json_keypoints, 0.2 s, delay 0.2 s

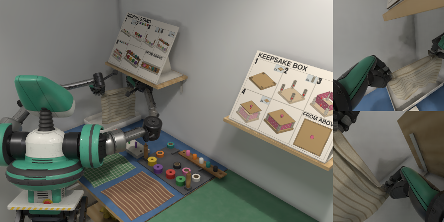R 773 -301 251, 70 23 -68, 51 51 69, 0, tips 14 42 124, 22 48 125, 4 51 125, -12 47 122, -27 49 109. L 643 -159 260, 38 -15 -91, -80 -55 -24, 0, tips 16 -47 121, 18 -58 126, 4 -50 124, -12 -48 122, -27 -50 110. Base. Camera -1272 -533 1165, 88 0 -47, 1 -100 1
{"right": {"points": [688.9, -327.8, 332.3, 767.5, -305.6, 243.8, 777.7, -295.4, 257.7], "thumb": [13.6, 41.8, 123.7], "index": [21.9, 48.3, 125.0], "middle": [3.7, 51.1, 125.1], "ring": [-12.4, 46.8, 121.8], "little": [-27.1, 49.1, 109.4]}, "left": {"points": [597.6, -140.9, 369.9, 635.3, -164.6, 258.0, 651.3, -153.5, 262.8], "thumb": [15.5, -46.8, 121.2], "index": [17.6, -58.2, 125.9], "middle": [3.5, -49.9, 123.6], "ring": [-12.1, -48.3, 122.0], "little": [-27.2, -50.1, 109.6]}, "base": [0.0, 0.0, 0.000]}

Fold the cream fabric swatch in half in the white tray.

{"right": {"points": [689.2, -327.9, 332.5, 767.9, -305.7, 244.1, 778.0, -295.5, 258.0], "thumb": [19.1, 73.4, 106.9], "index": [18.8, 30.3, 115.5], "middle": [4.8, 41.2, 119.9], "little": [-27.5, 49.9, 109.4]}, "left": {"points": [597.7, -141.3, 370.2, 635.4, -164.9, 258.3, 651.4, -153.9, 263.2], "thumb": [19.6, -69.2, 108.4], "index": [19.6, -37.6, 117.6], "middle": [4.5, -44.3, 120.6], "ring": [-12.1, -48.2, 122.0], "little": [-27.1, -50.1, 109.6]}, "base": [-0.1, 0.0, 0.000]}
